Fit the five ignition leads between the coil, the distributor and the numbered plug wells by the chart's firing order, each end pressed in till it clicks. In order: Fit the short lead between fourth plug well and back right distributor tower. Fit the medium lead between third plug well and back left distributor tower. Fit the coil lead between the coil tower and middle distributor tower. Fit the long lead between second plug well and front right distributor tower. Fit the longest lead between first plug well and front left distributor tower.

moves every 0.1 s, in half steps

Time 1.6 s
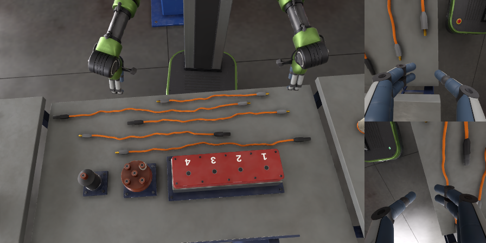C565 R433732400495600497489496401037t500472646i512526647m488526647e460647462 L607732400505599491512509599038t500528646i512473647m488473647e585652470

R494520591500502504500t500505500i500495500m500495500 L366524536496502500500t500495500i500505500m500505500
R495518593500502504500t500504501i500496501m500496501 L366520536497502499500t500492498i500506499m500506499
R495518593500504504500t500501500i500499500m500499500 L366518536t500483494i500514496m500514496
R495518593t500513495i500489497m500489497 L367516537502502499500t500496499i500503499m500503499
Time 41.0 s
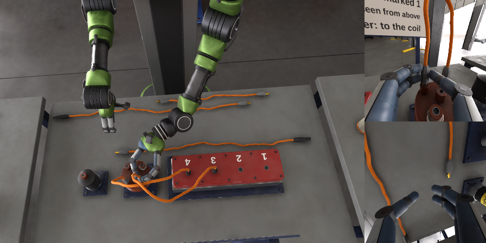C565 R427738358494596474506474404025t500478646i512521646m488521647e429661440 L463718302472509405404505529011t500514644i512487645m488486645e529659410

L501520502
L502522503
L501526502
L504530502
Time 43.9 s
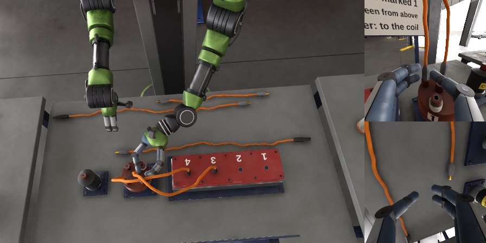C565 R430738360493597475506475403025t500478646i512521646m488521647e428660441 L466717309466514407407508535018t500517644i512482646m488482645e535662420

R554500537506500498500 L606486599522524467500t500504501
R553500535506500498500 L618500595522524464500t500503501i500498501m500498501
R550502534508500497500 L622512591524524463500t500502501
R548502534508500497500 L624518589526522462500i500499500
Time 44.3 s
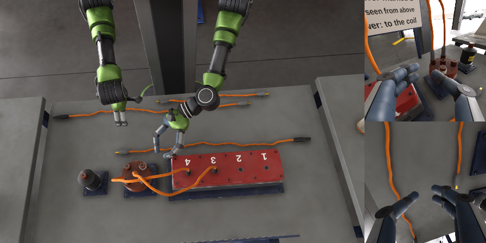C565 R439738366494597478506479403025t500478646i512521646m488521647e426660443 L483716324458531415415519549024t500521645i512480647m488480646e543662440

R545502533508500497500 L623524588526522462500
R545502533506500498500 L623526585526522462500m500499500
R545500533506500498500 L622530583527522461500
R547500532506500498500 L621532582527522461500
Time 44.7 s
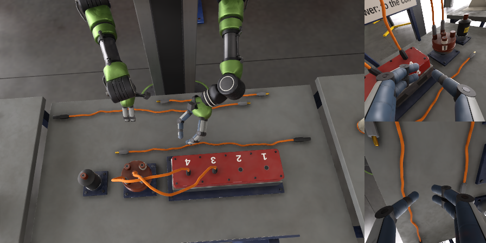C565 R446738371494598482506482402025t500478646i512521646m488521647e423660443 L503720338456552426427528563025t500522645i512479646m488479646e540660450

R547500532506500498500 L621536582527522461500
R547502532506500498500 L621536582527522461500
R547502532508500497500 L621536582528522463500
R545500533508500497500 L619534583528522463500
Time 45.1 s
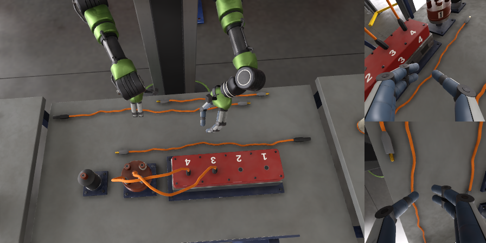C565 R454738376494599485506486401025t500478646i512521646m488521647e420660442 L522726352461570440442532575026t500522645i512479646m488479646e534659453

R544500531508500497500 L618532584528522463500
R545500533506498498500 L616530585528522463500
R544500531506498498500 L616528585528522463500
R544500531506500498500 L614526586528522463500
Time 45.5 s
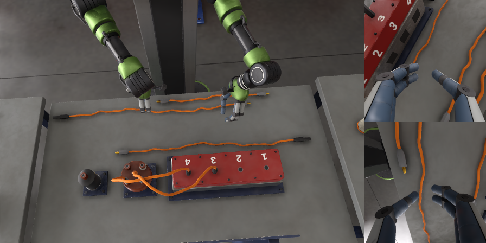C565 R460738380495599488506489401025t500478646i512521646m488521647e419660440 L539731364469583454456530584026t500522645i512479646m488479646e530659451

R544502531508500497500 L614524589528522463500
R545504530508500497500 L612522590530522462500
R545510530508500497500 L611522593530522462500
R545514530506500498500 L609524592530522462500
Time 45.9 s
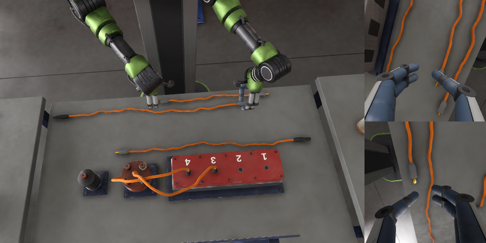C565 R467739386496600492506492400025t500478646i512521646m488521647e418661437 L558735379483594470471524593026t500522645i512479646m488479646e527659450

R544520531507500500500 L603530591531522463500
R541522531507500500500 L595534586531522463500
R534522528506500498500 L580538573527520468500
R528520522 L561538558522518474500
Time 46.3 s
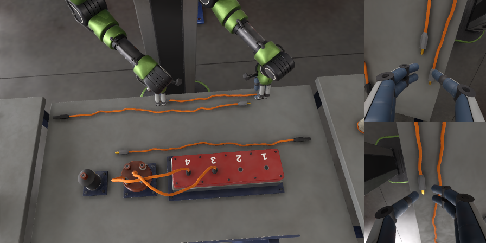C565 R475743391496600496506496400025t500478646i512521646m488521647e420661433 L576740395502599489488511599026t500522645i512479646m488479646e525659448

R517512515503500498500 L537528536514512484500
L517516520
R502502503
hold
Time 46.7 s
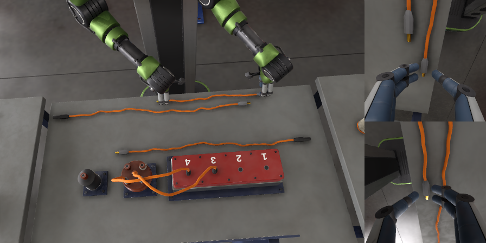C565 R477744393496600497506498400025t500478646i512521646m488521647e420661432 L581744400508599494493506600026t500522645i512479646m488479646e525659447

hold
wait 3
L499502498
R499500498
hold
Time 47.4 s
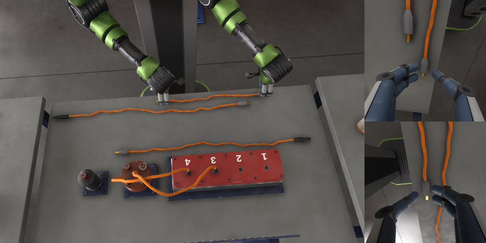C565 R477744393496600498506498400025t500478646i512521646m488521647e420661432 L581744400509599495493506600026t500522645i512479646m488479646e525659447

L498500501
hold
hold
R498516501 L498514497502500499500
R498532501 L497528495
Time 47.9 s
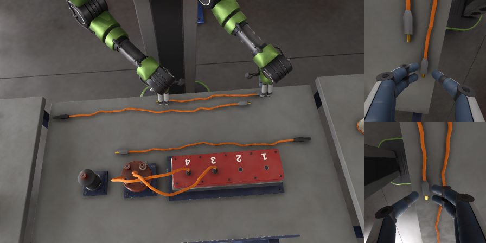C565 R477745392497600498506498400025t500478646i512521646m488521647e420661432 L581745400509599495493506600026t500522645i512479646m488479646e525659447

R498542501 L497540495502498499500
R500542500 L498542497
L500530500
R498516501 L500516500
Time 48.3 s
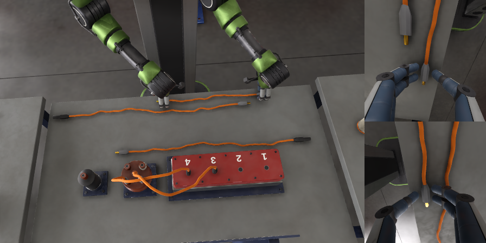C565 R477751392496600498506498400025t500478646i512521646m488521647e422662430 L580750399509599496493505600026t500522645i512479646m488479646e528660445

L499506503
Lt500501500
R498502501500500500500t500499500
hold
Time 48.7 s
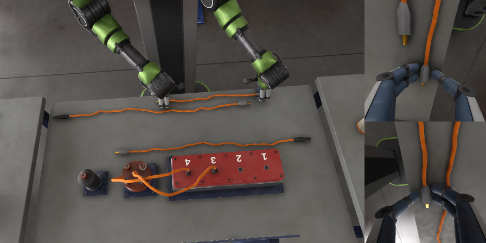C565 R477752392497600498506498400025t500479645i512521646m488521647e422662430 L581752399509599496492505600025t500521645i512479646m488479646e528660445

Rt500508500i500492500m500494499 Lt500493500i500508500m500508500
R498504501t500510500i500490500 L498502501t500498500i500502500m500502500
Rt500507500i500495500m500495500 L498504501t500488496i500509497m500509497
R500504500t500499500i500500499m500496500 Lt500478490i500517493m500517493
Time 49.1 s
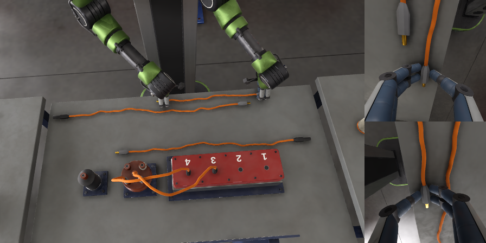C565 R477751392497600498506498400015t500484646i512516647m488517647e422662430 L580752399509599496492505600013t500515644i512485645m488484645e528660445

Rt500506498i500494498m500496499 Lt500473485i500522490m500522490
Rt500517493i500485495m500488495 Lt500476487
Rt500527486i500478491m500480491 L500500500t500477488i500521491m500521491
Rt500528484i500477489m500479490
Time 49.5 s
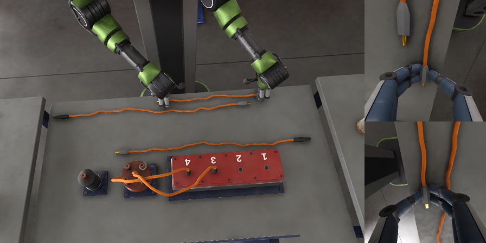C565 R477752392497600498506498400012t500486645i512515646m488515646e422662430 L580752399509599496492505600011t500513643i512485645m488485645e528660445

Ri500476489m500478490
hold
R497498499 L496498498
R484482486498506494500 L484484486494494506500
R469462470497512488500 L469466470487488513500
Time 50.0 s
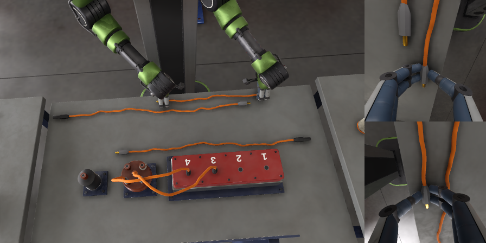C565 R477751392497600498506498400011t500487644i512515646m488515646e422662431 L580752398509600495492505600011t500513643i512485645m488485645e528660445

R454438451493520478500 L451446453480482520500
R443424437490526473500 L437436438474476526500
R436418429488530470500 L428430428471474528500
R432416423485532469500 L423430421468472532500
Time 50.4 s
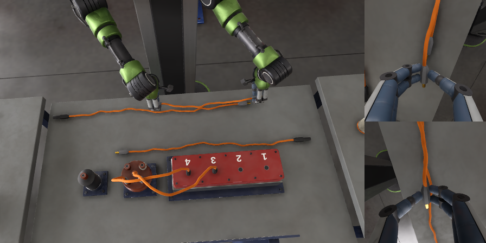C565 R469741382510599494492494400011t500487644i512515646m488515646e420660440 L571743389498599483479516596011t500513643i512485646m488485645e527660447

R431418418485532469500 L420432416469472534500
R430422417482534469500 L416434414470470535500
R429428415481534470500 L411436410472472537500
R428434418478534469500 L406438408473472536500t500478489i500522490
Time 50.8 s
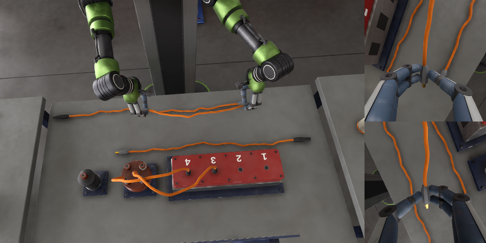C565 R458728369526595482473490404011t500487644i512515646m488515646e426659446 L558732375485593466460526588011t500513643i512485646m488485645e527659449

R429442419477534467500 L399442408474474538500
R432448420475534468500t500526486m500478489 L395448410474474538500
R436456422475532468500 L387454413475474539500
R439462423473532470500 L384458415477474538500
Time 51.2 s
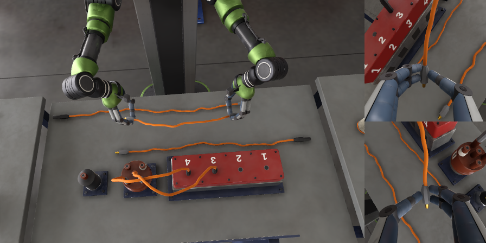C565 R449720357537587467456485412011t500487644i512515646m488515646e433660444 L543724361476585453445528579011t500513643i512485646m488485645e530659451

R442466423473530470500 L379462418477476538500
R444470424473530470500 L378466421476478537500
R449470424474528471500 L375470423476478537500
R449472424474528471500 L374474426473478536500
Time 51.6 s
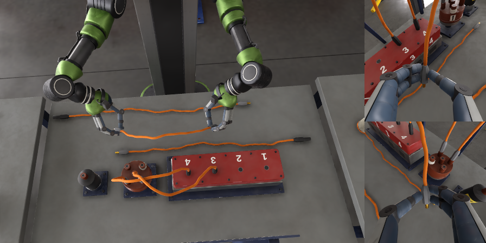C565 R439714342544572447437483424011t500487644i512515646m488515646e436661438 L522717346466571438429524566011t500513643i512485646m488485645e535659452

R450472425473528470500 L371478428473478536500
R449474428473526470500 L369480432472480534500
R449476431472526468500 L367484433469480534500
R448478434471526469500 L365488434469482534500
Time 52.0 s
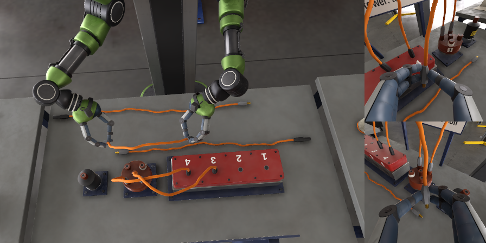C565 R431709330546556431424485437011t500487644i512515646m488515646e434662431 L501714334463554425418518554011t500513643i512485646m488485645e541660450

R446480435471526469500 L364490435467482533500
R447484436468526468500 L365490437467482533500
R448488438468526468500 L369488439466482532500
R448494441466526469500 L373490439468482528500
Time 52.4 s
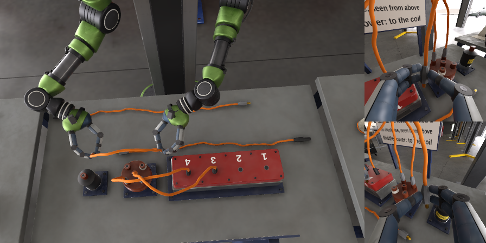C565 R423706319544535417414490450011t500487644i512515646m488515646e431662424 L479711323463532413410511543011t500513643i512485646m488485645e544662440

R450502444466524469500 L381498441470482524500t500479490i500522489m500522490
R452510447467524471500 L390508442474484519500
R459516455471522473500 L408516449480486513500
R468518466477518479500 L429520460485488510500
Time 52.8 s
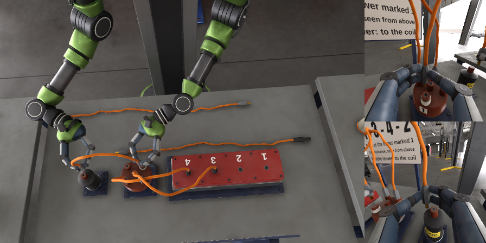C565 R415707309537512408407498463011t500487644i512515646m488515646e425662417 L461711313468514406406506533011t500513643i512486645m488486645e536662424

R480514480487512487500 L458516475492490505500
R490506492t500525487i500475488
hold
hold
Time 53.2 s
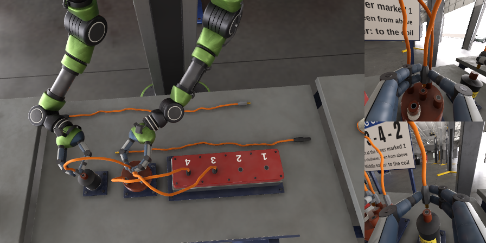C565 R412709306532505406405501468011t500487644i512515646m488515646e422661413 L455713309472510404404505528011t500513643i512486645m488486645e531661417

hold
hold
hold
hold
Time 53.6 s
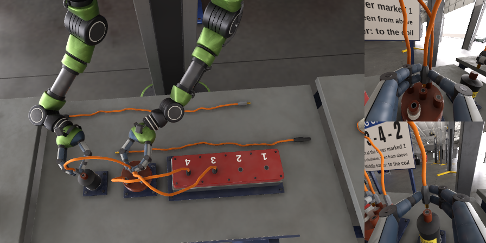C565 R412708306532505405405501468011t500487644i512515646m488515646e422661413 L455713309472510404404505529011t500513643i512486645m488486645e531661417

R504498502 L502498503
hold
hold
hold
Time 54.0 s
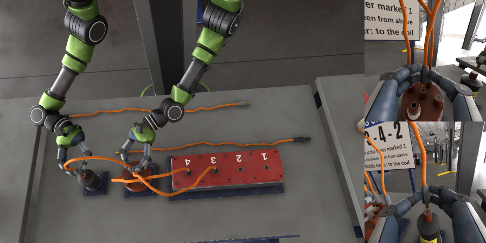C565 R412708306532505405405501468011t500487644i512515646m488515646e422661413 L455713309472510405404505529011t500513643i512486645m488486645e531661417

hold
R502504503492500498500 L504502502497500499500
R503510505486500497500 L504506502496502498500
R502514506486502497500 L504510502
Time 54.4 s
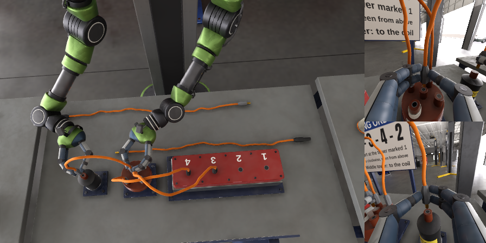C565 R413709306532502405405501468011t500487644i512515646m488515646e421661412 L456713309472509404404505529011t500513643i512486645m488486645e531661417

R502514503 L504510502
R503516501 L502514499
R503516498 L501516497
R503514498 L501514497
